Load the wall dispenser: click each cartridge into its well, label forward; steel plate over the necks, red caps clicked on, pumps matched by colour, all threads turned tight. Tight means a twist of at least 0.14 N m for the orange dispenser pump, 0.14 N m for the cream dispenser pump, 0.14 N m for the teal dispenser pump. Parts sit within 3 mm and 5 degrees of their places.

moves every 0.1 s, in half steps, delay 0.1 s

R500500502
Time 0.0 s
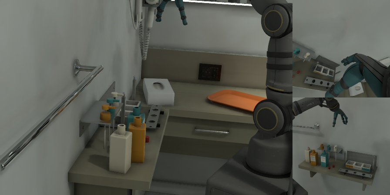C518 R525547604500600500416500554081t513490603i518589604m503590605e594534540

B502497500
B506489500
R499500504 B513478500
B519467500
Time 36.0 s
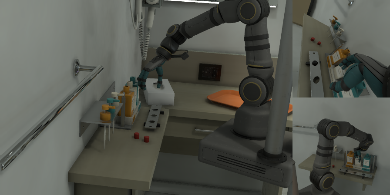C518 R513615634498600499409498458051t513507604i518571605m504571605e591535608

R518600488498584502500
R511580496500562502500
R508558500502540500500
R504532501502520500500
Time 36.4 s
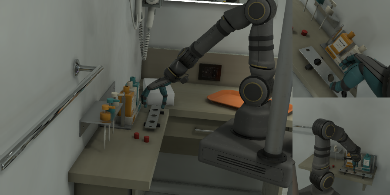C518 R516631632496600500400496506051t513507604i518571605m504571605e596534604

hold
R500504502500502500500
hold
hold
hold
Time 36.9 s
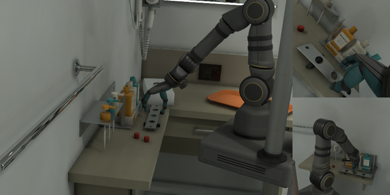C518 R516634632497600500401497511052t513507604i518571605m504571605e595535605

hold
hold
R496500503
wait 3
R500508500
R500520500
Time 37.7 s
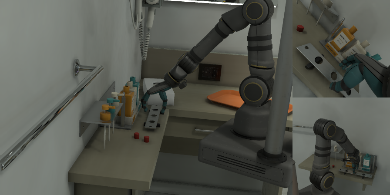C518 R516634632497600500401497511052t513507604i518571605m504571605e594535605

R500528500
R500528502
R500518502
R500510502
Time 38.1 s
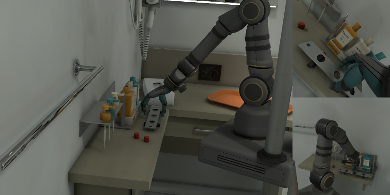C518 R516638632497600500401497511052t513507604i518571605m504571605e591535607

hold
R500500502
hold
Rt500504500i500497500m500497500
Rt500506500i500495500m500495500
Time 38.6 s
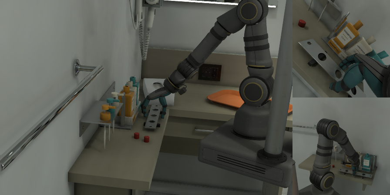C518 R516639632497600500401497511051t513507604i518571605m504571605e590535607

Rm500495500
Rt500505500i500495500m500495500
Rt500504500i500495500m500495500
Rt500504500i500495500m500495500
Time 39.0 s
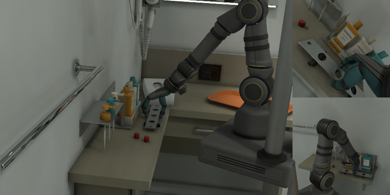C518 R516639632497600500401497511040t513513604i518566605m504565605e590535607

Rt500499500i500499500m500499500
Rt500507499i499496499m500498499
Rt501516497i499491498m500496498
Rt502522495i499488497m500494498
hold
Ri500487497m500492498
hold
Rt501520495
hold
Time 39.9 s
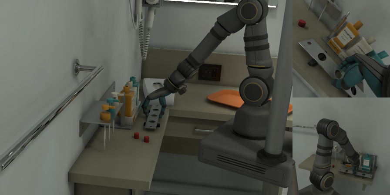C518 R516639632497600500401497511035t513516604i518563605m503563605e590535607

hold
R500486502
R500468500
R496436501500500502500
R492408502
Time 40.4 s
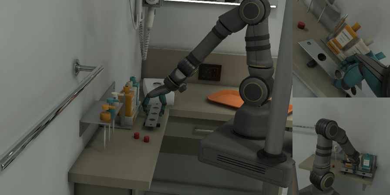C518 R516636632497600500401497511035t513516604i518563605m503563605e592535606

R480384504500502500500
R469370507
R445370510500504498500
R423382514
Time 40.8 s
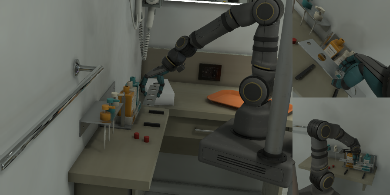C518 R512616632496600500401496512035t513516604i518563605m503563605e601534600

R407416515500504500500
R401454515
R422490510
R450512506
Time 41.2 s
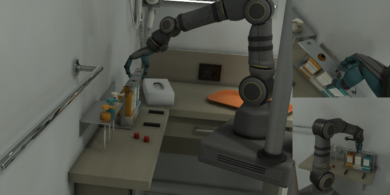C518 R496602635497600500401497513035t513516604i518563605m503563605e595535604

R478520503
R492518502
R500512502
hold
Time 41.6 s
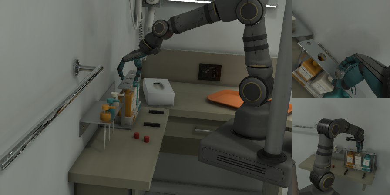C518 R491605635496600500401496513035t513516604i518563605m503563605e589536607

hold
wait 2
R500502500
R500506500
R502508500
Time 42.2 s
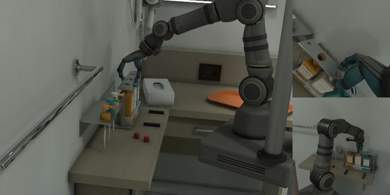C518 R492606635496600501401496513035t513516604i518563605m503563605e589536607

R502508502
R500506502
R500506502
R500504502
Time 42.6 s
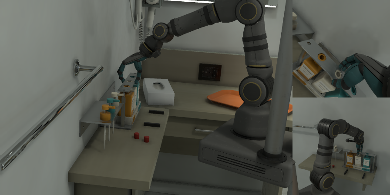C518 R492608635496600501401496513035t513516604i518563605m503563605e589536607

hold
hold
hold
R500504500
R500510500
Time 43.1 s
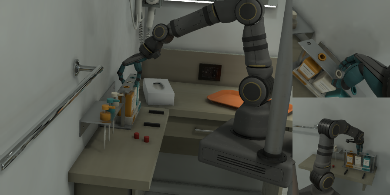C518 R492609635496600501401496514035t513516604i518563605m503563605e588536608

R500516500
R500516502
hold
R500504502
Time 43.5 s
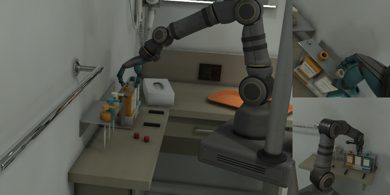C518 R492612635496600501401496513035t513516604i518563605m503563605e588536608

hold
hold
R500500502t501516497i500490498m500495499
R500502502t500505500i500497500m500498500
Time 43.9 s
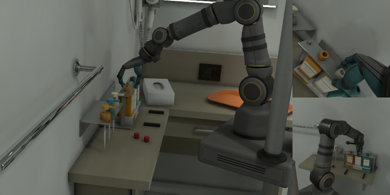C518 R492612635496600501401496513035t513516604i518563605m503563605e587536608

Rt500499500i500501500m500501500
R500498500t500499500i500501500m500501500
R500486500t500498500i500502500m500502500
R500472502t500497500i500503500m500503500
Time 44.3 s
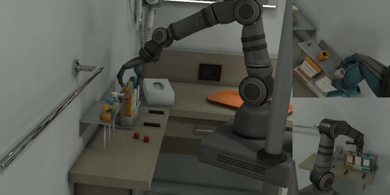C518 R492612635496600500401496513038t512514604i518564605m503565605e587536608

R500462502t500494500i500506500m500506500
R500462502
R500472502
hold
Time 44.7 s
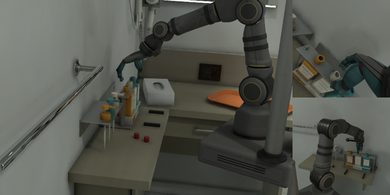C518 R492606635496600501401496513048t512509604i518570605m503570605e589536607

hold
hold
R511494496500500498500t500504500i500497500m500497500
R523490485t500506500i500495500m500495500
R544492458i500495500m500495500
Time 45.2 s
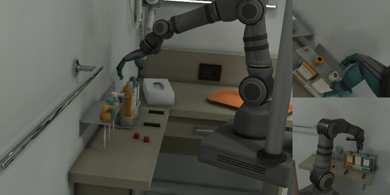C518 R492605635496600500401496513048t512509604i518570605m503570605e590535607

R556504427500496500500t500505500i500495500m500495500
R556526398500484500500t500501500i500498500m500498500
R549546382500468498500t501505500i500497500m500498500
R537564374500440498500t500501500m500498500
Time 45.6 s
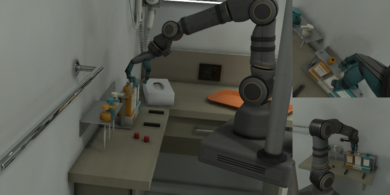C518 R501605624496600501401496510037t512515604i518564605m503564605e599534600

R527574374499416496500t500504500i500497500
R513584377499398496500t501512498i500492499m500495499
R500588384500394498500t500503500i500498500m500499500
R486586403500406498500t500497500i500502500
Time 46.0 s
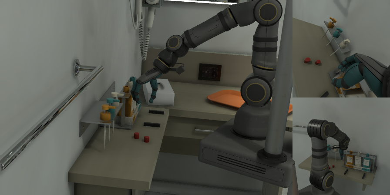C518 R507618601499600500406499466029t513519604i518560605m503562605e598534600

R474580424500424498500
R470562453500448498500t500496500
R471542478500468500500
R482522493500484500500
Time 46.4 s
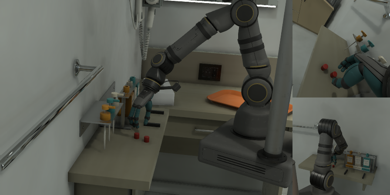C518 R503632586500600500433501425032t513517604i518562605m503561605e580538605

hold
hold
hold
R501506504t500502500i500498500m500497500
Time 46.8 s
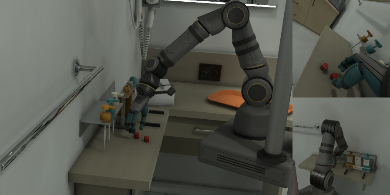C518 R501635585500600501439501421032t513517604i518562605m503562605e576540606

R501516504498502500500t500505500i500496500m500495500
R501522504
R500524502t500504500i500496500m500495500
R500516502t500503500i500496500m500495500
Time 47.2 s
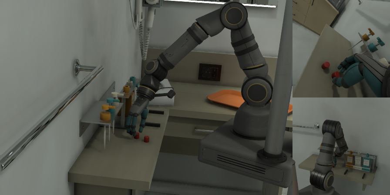C518 R501638585500600500438500421024t513521604i518559605m503557605e574540607

Rt500503500i500496500m500495500
Rt500503500i500496500m500495500
Rt500503500i500496500m500495500
Rt500503500i500496500m500495500
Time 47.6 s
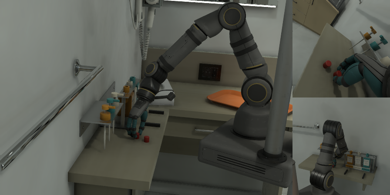C518 R501640585500600500438500421016t513524604i518554605m503551605e573541607

Rt500499500i500496500m500499500
Ri500495500
Rt500503499i500499499m500498499
Rt500510498i499497499m500496499
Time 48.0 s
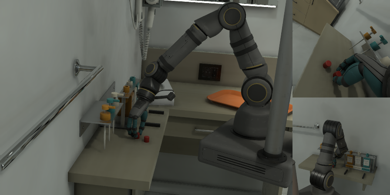C518 R501640585500600500438500421014t513523604i518550606m503550606e573541607

R500498502t500509498i499499499m500497499
R502488502t500508498i500497499
R506472501500504500500t500508498i500495498m501496498
R517446503500516500500t500508498
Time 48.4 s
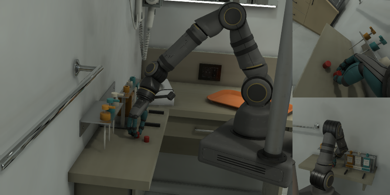C518 R501639585500600500438500421011t513526604i518551605m503549606e574541607

R524422509500532500500
R524398526500552500500t500509498
R512382547500568500500t500510497i499495498m500495498
R482384569500580500500t501512497i499494498
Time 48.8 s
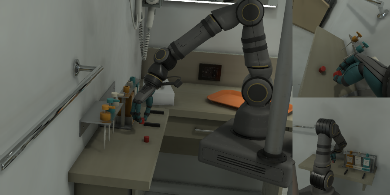C518 R505624588500600500422500437011t513526604i518550605m504549605e586536603

R453398586500584500500t501513496i500493498m500494498
R428426585500576500500i500493498
R417450573500564500500t500512496
R427474550500544500500
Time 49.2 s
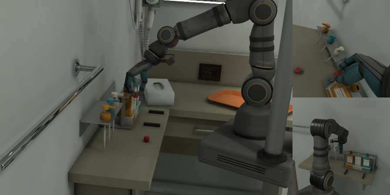C518 R496607601500600500402500480010t514527604i518550605m503548606e596534601

R445488530500528500500
R470496512
Rt500510497i499494498m500495497
Rt500507498i499495499m500495498
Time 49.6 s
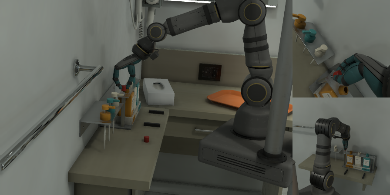C518 R487605606500600500400500496010t514527604i518550605m503548606e588535603

hold
Rm501496498
Rt499508498i500495498
R502504502
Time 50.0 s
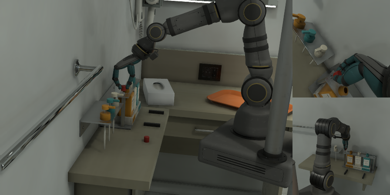C518 R487605606500600500400500496010t514526604i517550605m503548605e588536603

R504508499498500502500
R504512499
R502512500
R500512502
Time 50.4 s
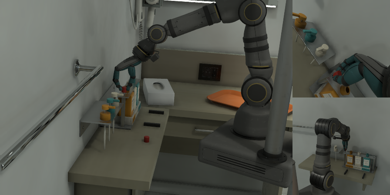C518 R488606606499600500400499496011t513526604i518550605m504548605e588535603

R500512502
hold
hold
Rt501510497
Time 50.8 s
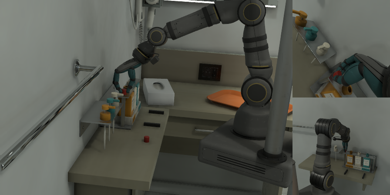C518 R488608606499600500400499496011t513526604i518550605m504548605e588536603

hold
Rm500495498
Rt500508498i500496499m500496499
R500502502t500502500i500499500m500499500
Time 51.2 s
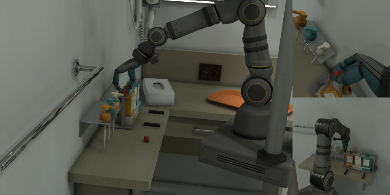C518 R488608606499600500400499496010t513527604i518550605m504548605e588536603

Rt500499500i500501500m500501500
Rt500498500
Rt500498500i500502500m500502500
R500490502t500498500i500502500m500503500
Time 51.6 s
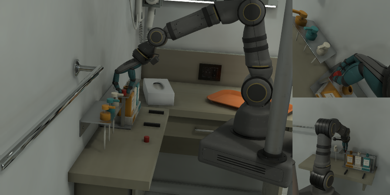C518 R488609606499600500400499496014t513524605i518552605m503550606e588536603

R498478500t500495500i500506500m500507500
R490470502t500496500m500507500
R482472502t500498500
R476484503
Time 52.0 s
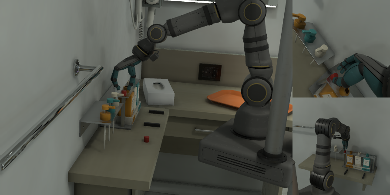C518 R487605606499600500400499496024t513520605i518557605m503557606e588536603

R476496503
R482502502
hold
R498500500500500500500
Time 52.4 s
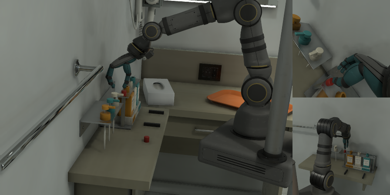C518 R483604606499600500400499496025t513520605i518558605m503558606e585536604

R500498502
hold
R501500504
R499506504
R497514507500500498500
R497520505
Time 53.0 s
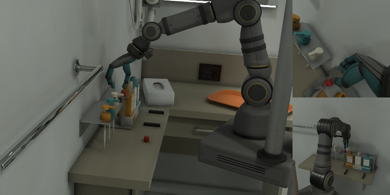C518 R483604606499600500400499496025t513521605i518558605m503558606e584536604

R499522504
R500522502
R500528502
R498530502
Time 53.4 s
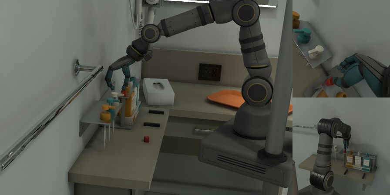C518 R483606607500600500400500496025t513521604i518558605m503558606e583537605

hold
Rt499499501
Rt498498501
hold
